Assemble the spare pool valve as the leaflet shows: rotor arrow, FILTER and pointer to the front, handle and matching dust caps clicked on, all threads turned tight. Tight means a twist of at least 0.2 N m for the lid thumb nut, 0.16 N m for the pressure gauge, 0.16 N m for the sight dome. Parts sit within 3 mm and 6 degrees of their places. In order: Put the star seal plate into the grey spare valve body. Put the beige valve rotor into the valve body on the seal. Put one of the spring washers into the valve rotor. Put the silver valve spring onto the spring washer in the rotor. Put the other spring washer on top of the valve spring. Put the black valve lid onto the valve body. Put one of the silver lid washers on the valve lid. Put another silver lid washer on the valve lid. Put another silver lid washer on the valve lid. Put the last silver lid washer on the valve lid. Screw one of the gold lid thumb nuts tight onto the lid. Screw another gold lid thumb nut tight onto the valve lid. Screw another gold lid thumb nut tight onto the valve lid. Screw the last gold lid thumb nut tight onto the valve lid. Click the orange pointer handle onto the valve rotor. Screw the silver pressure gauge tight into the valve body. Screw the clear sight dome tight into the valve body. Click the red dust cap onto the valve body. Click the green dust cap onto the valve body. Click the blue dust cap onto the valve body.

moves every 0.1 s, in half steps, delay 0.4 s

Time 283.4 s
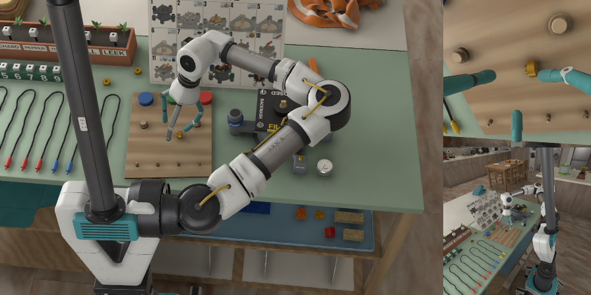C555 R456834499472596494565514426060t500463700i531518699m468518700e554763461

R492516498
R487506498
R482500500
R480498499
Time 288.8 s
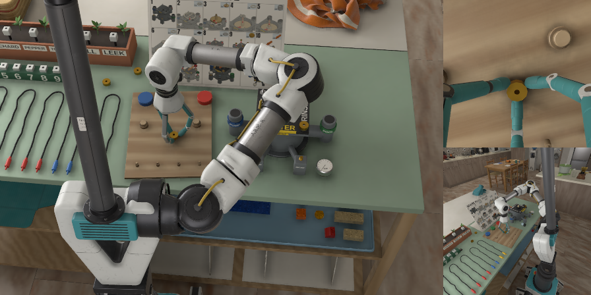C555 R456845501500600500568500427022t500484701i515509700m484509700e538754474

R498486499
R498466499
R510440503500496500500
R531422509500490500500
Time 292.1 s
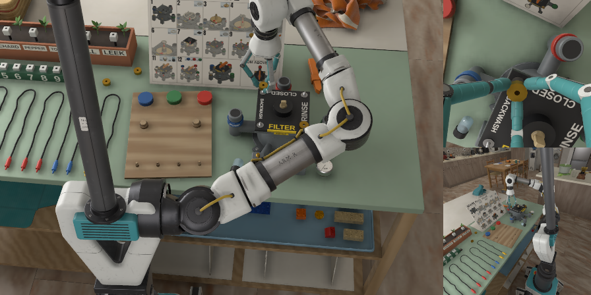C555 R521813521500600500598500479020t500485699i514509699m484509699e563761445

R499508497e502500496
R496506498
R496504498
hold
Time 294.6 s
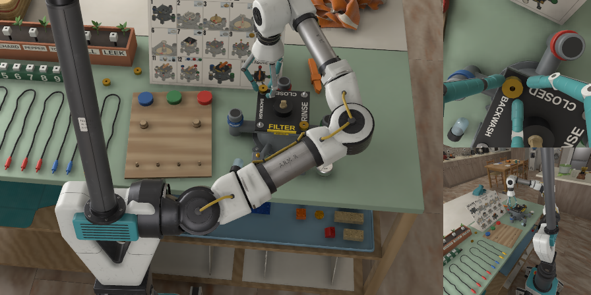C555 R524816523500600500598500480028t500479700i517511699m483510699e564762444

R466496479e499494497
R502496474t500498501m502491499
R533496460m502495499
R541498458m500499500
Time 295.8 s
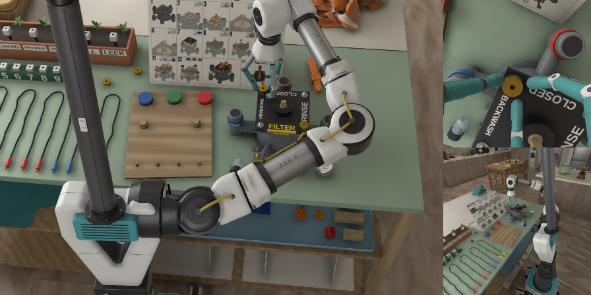C555 R524816522500600500598500480030t500476700i516511700m482510700e564762444

R466498479t500499500
R502498472m502490499e511504477
R533498460m502496499
R541496458i500501500m501499500
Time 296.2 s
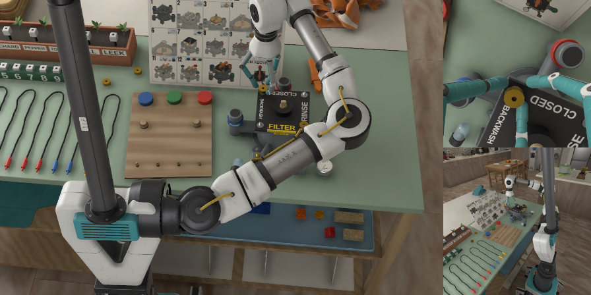C555 R518816522500600500598500479031t500481699i517510700m479516701e563761447

R531498482m500501500
R517498515i491503498m500501500
R512498548i496500499
R512498557i499500500
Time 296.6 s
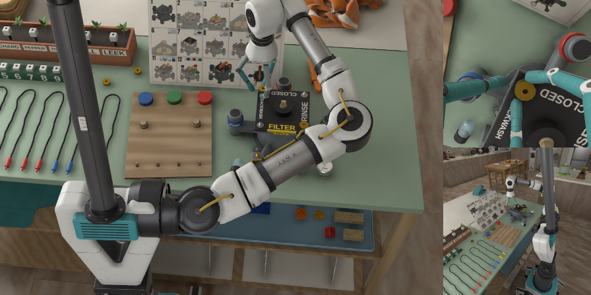C555 R522816517500600500598500480031t500480699i524510701m482509699e565762442

R497498534
R472498502t500504499i501500500
R447496485t500501500
R440496482
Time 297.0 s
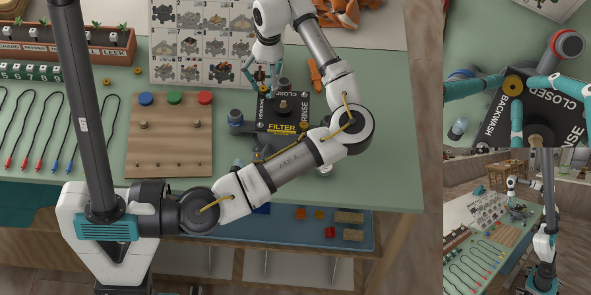C555 R524816522499600500598500480030t500477700i517511699m482510699e564762444

R468496480
R502496472m502490499
R533498460m502497499
R541498458m501500500e525516452
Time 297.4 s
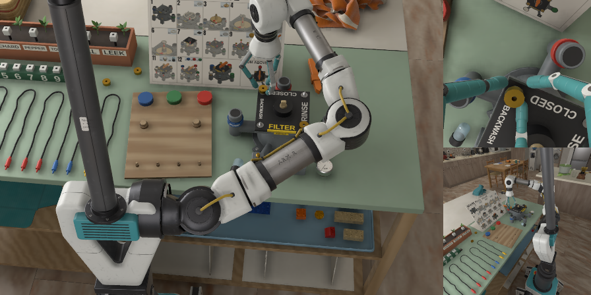C555 R519816522500600500598500479032t500480699i517511699m480518700e563761447

R530498484i495504500
R516498517i491502499
R512498548i497500500
R512498557t500501500i500499500
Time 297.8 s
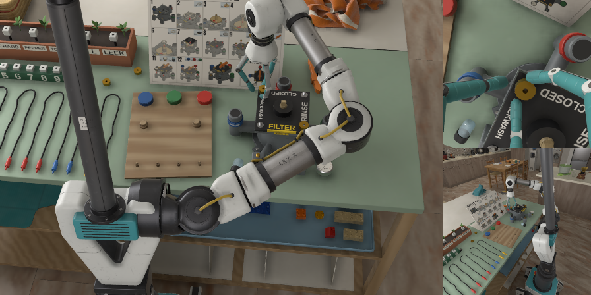C555 R522816517500600500598500480031t500480699i523511700m482510699e565763442

R498498532t500504499
R472496502
R447496485
R442498483
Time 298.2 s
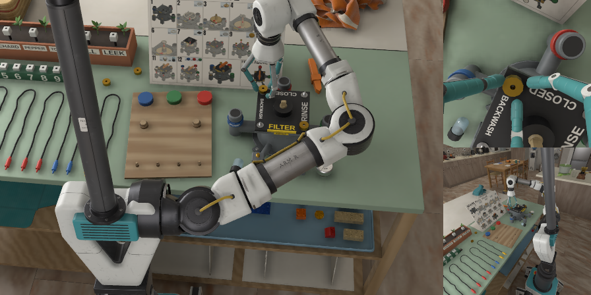C555 R524816522499600500598500480030t500476700i517511699m482510699e564762444

R468498480t500499500
R502498472m502490498
R533498460
R541496458m500499500e525516452
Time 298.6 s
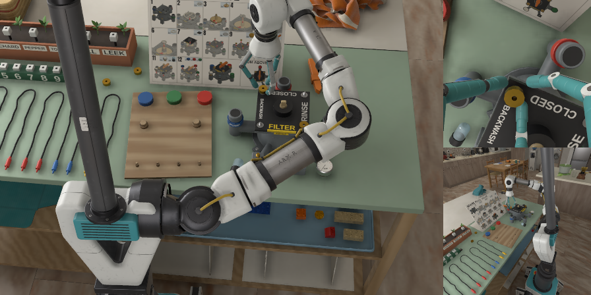C555 R518816522500600500598500479032t500480699i517510699m479516701e563761446

R530498484m500501500e512504475
R514498516i491503499
R506498543i497501499m500501500
R503498548t500502500i499500500
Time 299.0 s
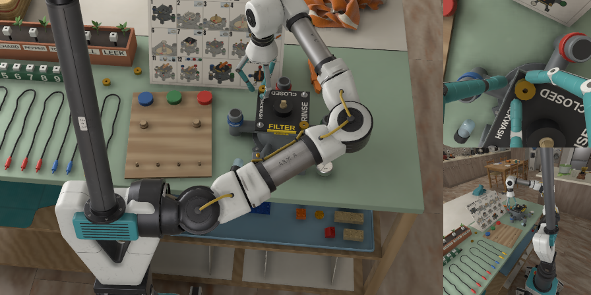C555 R521816518500600500598500480032t500479699i525508700m482509699e565763442

R496498522t500504500i501499500
R484498492
R481496480
hold
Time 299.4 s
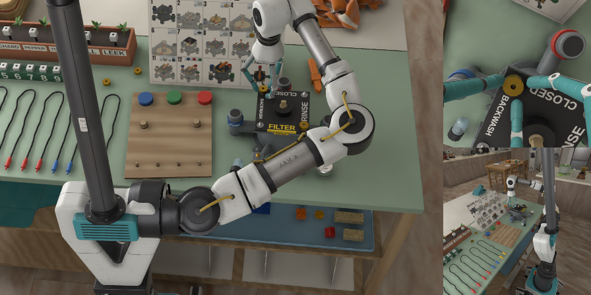C555 R524816522500600500598500479029t500478700i517511699m482510699e564762444

Rt500500499
Rt500499500
hold
hold
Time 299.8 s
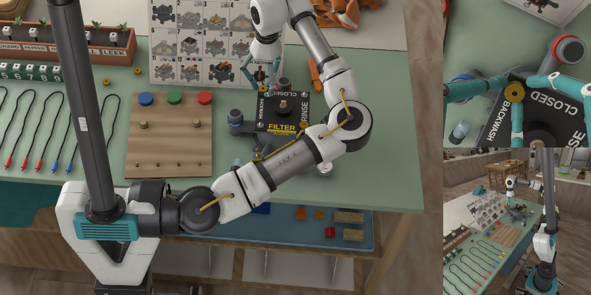C555 R522816521500600500598500479028t500480700i518510699m482510699e564762444

R502498481
R507498468
R510496480
R508496511
R511498541t500502499
R513498551
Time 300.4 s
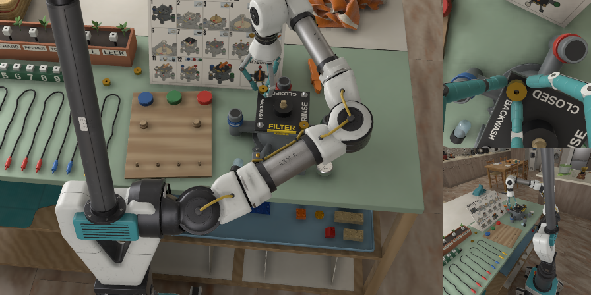C555 R522817519500600500598500479029t500479700i518510699m482510699e565762442

R497498530t500505499
R471496499t500504499
R448496484t500501500
R440496482t500499500e494492508
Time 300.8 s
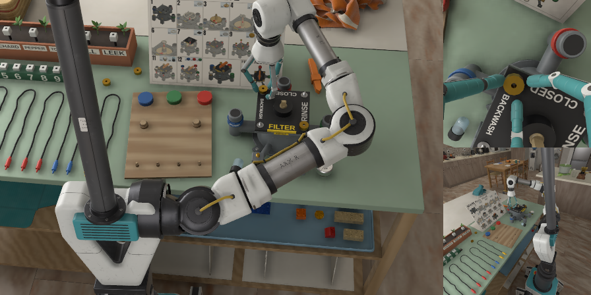C555 R523816521500600500598500480031t500476700i518510699m482510699e564762445

R468498480m499493500e499494497
R502498474m502490499
R533498460m502497500
R541496458m501500500
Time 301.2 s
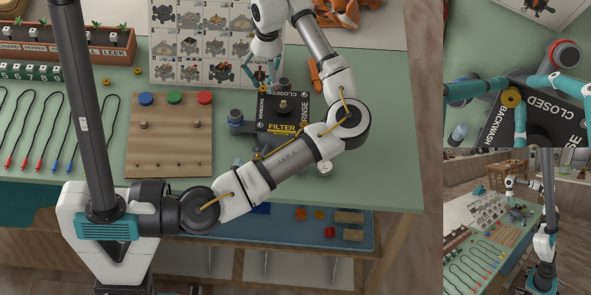C555 R519816522500600500598500479032t500481699i518510699m480518700e563761446

R531498482i496504500
R517498515i492503499m500501500
R512498548i496501499
R512498557i499500500
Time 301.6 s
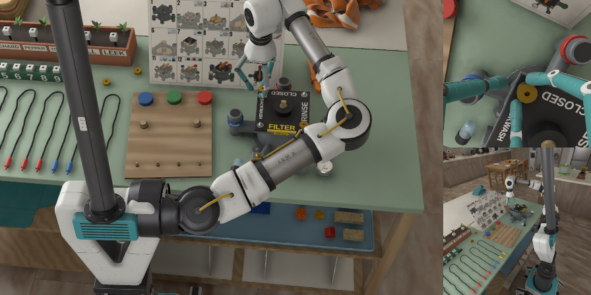C555 R521816518500600500598500480031t500480699i525507700m482509700e565762442

R497498534
R472496502t500504499
R447496485t500501500
R440496482501500498500
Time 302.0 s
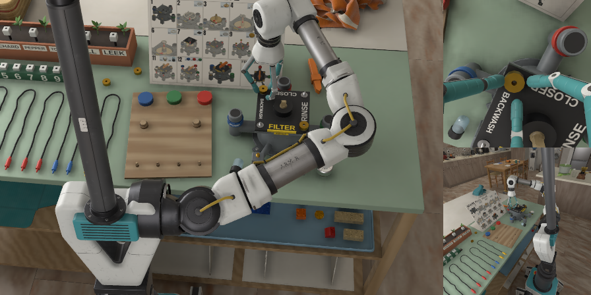C555 R523816521499600500598501480030t500476700i517511699m482510700e564762444

R468498480
R502498472t500499500m502490498
R533498460m502496499e525512454
R541498458m501500500e525516454
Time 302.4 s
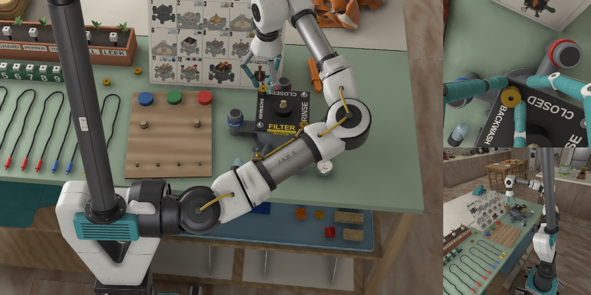C555 R520816523500600500598500479031t500480699i517511700m482518700e563761447

R530498484e513510477
R516498517i491503498e495500511
R512496548i497500499
R510498556t500502500
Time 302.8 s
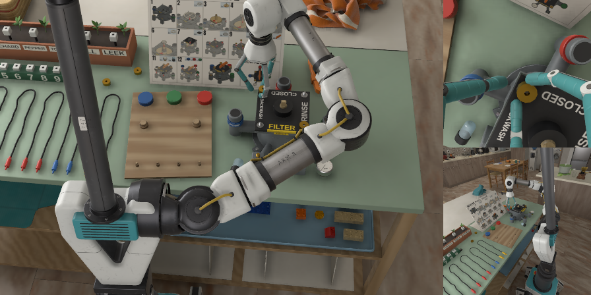C555 R520816519500600500598500479031t500479699i524507700m482509699e565762442

R497498534t500505499i501499500
R475498501
R455496483t500501500
R454496480t500499500m499498500
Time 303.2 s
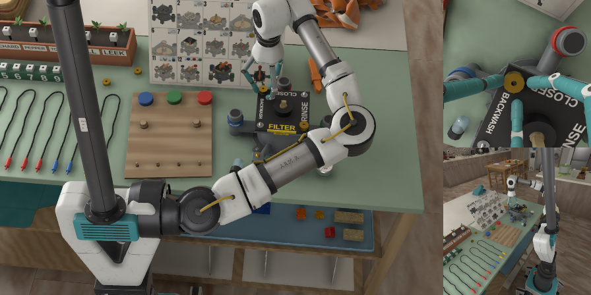C555 R523816521500600500598500480030t500476700i517511699m482510699e564762444

R477496484
R504496487m500491499
R518496491m502493498
Rm502496499
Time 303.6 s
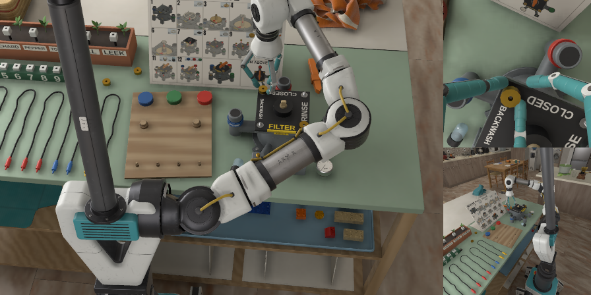C555 R520817522500600500598500479031t500480699i517510699m482517700e563761446

Rm502500500
Rm501503500
Rm501503500
R499498497m501502500
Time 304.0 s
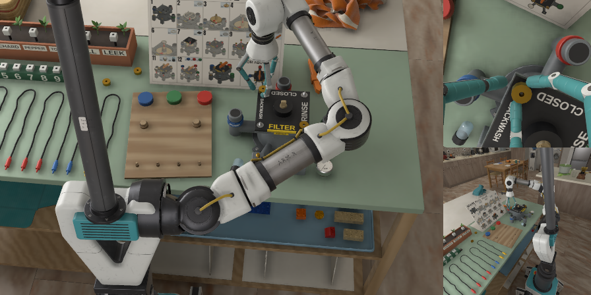C555 R521816521500600500598500479028t500479699i517510699m481507699e564762445

R499498497500494500500
R499498497500480500500
R499496497500462500500
R499496497500444500500e502500496
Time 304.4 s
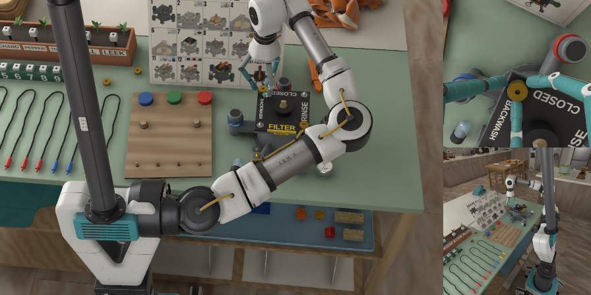C555 R521816521500600500598500479028t500479699i517510699m482510699e564762444

R498496499500424500500
R498498499500404500500
R496498498500410500500
R498500499500440500500
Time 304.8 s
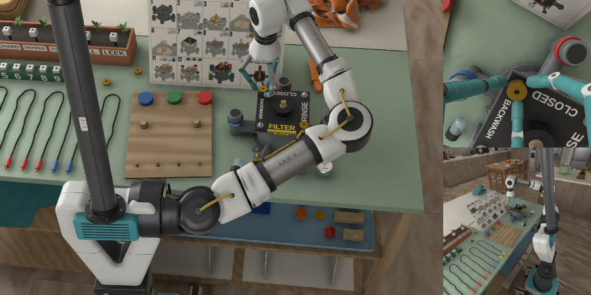C555 R521816521500600500600500492028t500479699i517510699m483511699e564762444

hold
R497496496
R497496496501498498500
hold
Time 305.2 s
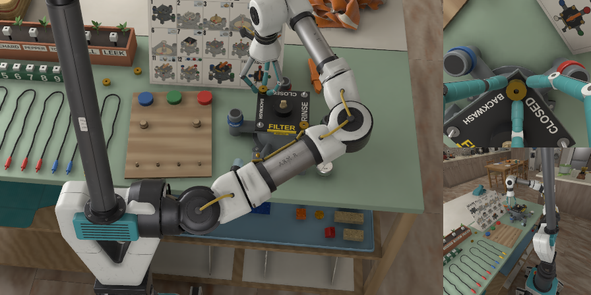C555 R521817521500600500592500540028t500479699i517510699m483511699e564763444

hold
R496496498500500500500t500502500i498499500m502498500
Rt500504500i496498500m504497500
Rt500504500
